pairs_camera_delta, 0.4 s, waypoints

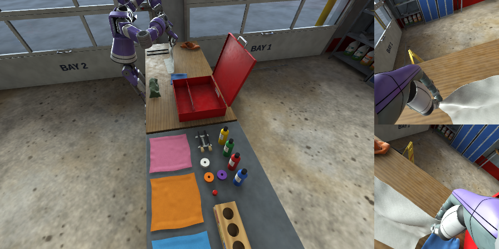R -137 -717 1421, -20 66 72, 96 0 26, 0, tips 16 42 123, 17 54 124, 7 45 63, -10 44 55. L -186 -926 1597, -11 84 53, -93 11 -36, 0, tips 10 -46 121, 20 -50 124, 6 -45 63, -10 -43 56. Base. Camera 1734, -2 -64 -76

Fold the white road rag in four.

R: position x=+29 y=+13 z=+23 rotation rx=+0.4 ry=+0.4 rz=-0.3 thumb thumb_x=+1 thumb_y=+15 thumb_z=-6 index index_x=+3 index_y=-15 index_z=-7 middle middle_x=+0 middle_y=+0 middle_z=+0 ring ring_x=+0 ring_y=-1 ring_z=+0 | L: position x=+29 y=+12 z=+22 rotation rx=+0.2 ry=+0.5 rz=-0.4 thumb thumb_x=+7 thumb_y=-11 thumb_z=-4 index index_x=+0 index_y=+12 index_z=-6 middle middle_x=+0 middle_y=+0 middle_z=+0 ring ring_x=+0 ring_y=+1 ring_z=+1 | base forward=+0 left=+0 turn_left=+0.0
